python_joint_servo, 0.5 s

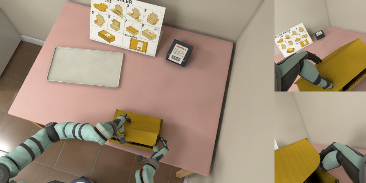R joints 23 16 -8 111 9 -53 106, 610 -181 893, 69 61 -39, 69 -71 12, 0, tips 16 31 104, 22 44 106, 4 42 105. L joints 67 14 -35 98 67 -130 130, 555 -32 946, 5 -35 -94, -94 -32 7, 64, tips 13 -1 106, 18 -75 106, 3 -81 105. Torso joints 196. Base. Camera 351 -233 2080, 31 21 -93, 56 -83 0
right.servo_j([0.400, 0.280, -0.137, 1.932, 0.161, -0.931, 1.851])
right.gripper.move(0.000)
right.move_thumb(0.016, 0.031, 0.104)
right.move_index(0.022, 0.044, 0.106)
right.move_middle(0.004, 0.042, 0.105)
left.servo_j([1.173, 0.242, -0.609, 1.715, 1.170, -2.267, 2.262])
left.gripper.move(0.064)
left.move_thumb(0.013, -0.001, 0.106)
left.move_index(0.018, -0.075, 0.106)
left.move_middle(0.003, -0.081, 0.105)
torso.move(0.196)
base.move(0.000, 0.000, 0.000)

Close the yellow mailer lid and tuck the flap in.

right.servo_j([0.402, 0.284, -0.138, 1.930, 0.166, -0.930, 1.849])
right.move_thumb(0.017, 0.044, 0.100)
right.move_index(0.016, 0.029, 0.100)
right.move_middle(0.004, 0.041, 0.105)
left.servo_j([1.144, 0.287, -0.740, 1.783, 0.913, -2.132, 2.218])
left.gripper.move(0.056)
left.move_thumb(0.013, -0.006, 0.105)
left.move_index(0.018, -0.072, 0.106)
left.move_middle(0.003, -0.077, 0.106)
